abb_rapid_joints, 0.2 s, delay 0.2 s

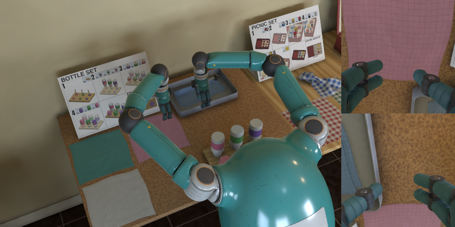R joints 128 41 -84 74 -73 91 65, 562 -30 118, -4 -1 -100, -100 7 4, 41, tips 0 -29 146, 12 28 146, -12 28 146. L joints 131 57 -96 81 -68 85 44, 576 155 117, -4 0 -100, 100 -8 -4, 40, tips 0 29 146, 12 -28 147, -12 -28 147. Torso joints 373. Base. Camera -560 584 1405, 63 -26 -73, -43 -90 -6
T_ROB_R: MoveAbsJ [127.7,40.6,-83.7,74.2,-73.4,91.3,64.7], vmax, fine, tool0;
T_ROB_R: g_MoveTo 40.7;
T_ROB_R: Set_thumb [0.0,-29.5,145.7];
T_ROB_R: Set_index [11.5,28.2,146.4];
T_ROB_R: Set_middle [-11.5,28.4,146.5];
T_ROB_L: MoveAbsJ [131.4,57.5,-96.1,81.4,-67.6,85.4,44.3], vmax, fine, tool0;
T_ROB_L: g_MoveTo 39.7;
T_ROB_L: Set_thumb [0.0,28.7,145.8];
T_ROB_L: Set_index [11.5,-27.8,146.8];
T_ROB_L: Set_middle [-11.5,-28.3,147.0];
Set_torso [373.4];
Set_base [0.0,0.0,0.0];

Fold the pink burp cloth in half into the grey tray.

T_ROB_R: g_MoveTo 41.1;
T_ROB_R: Set_index [11.5,28.8,146.6];
T_ROB_R: Set_middle [-11.5,28.6,146.6];
T_ROB_L: g_MoveTo 40.0;
T_ROB_L: Set_thumb [0.0,28.7,145.9];
T_ROB_L: Set_index [11.5,-27.7,146.8];
T_ROB_L: Set_middle [-11.5,-28.2,147.1];
Set_base [0.0,64.0,0.0];
